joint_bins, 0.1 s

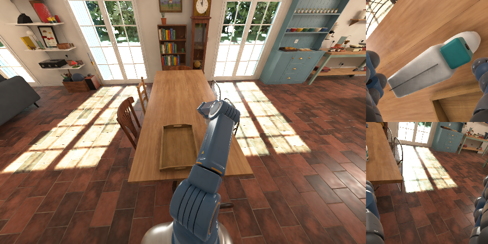R joints 32 29 3 137 83 68 -96, 386 -115 412, 44 90 -7, 89 -42 20, 115, tips 0 -72 116, 15 70 117, -15 70 117. L joints 52 52 -46 69 -98 -48 112, 274 781 244, 47 27 -84, -42 -77 -48, 99, tips 0 61 116, 15 -60 118, -15 -60 117. Torso joints 313. Camera -13 83 904, 6 74 -67, 100 -8 0

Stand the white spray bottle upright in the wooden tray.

128 128 128 128 128 128 128 255 128 128 128 128 128 128 128 128 128 125 128 124 127 122 130 124 200 128 128 128 128 128 128 128 128 128 128
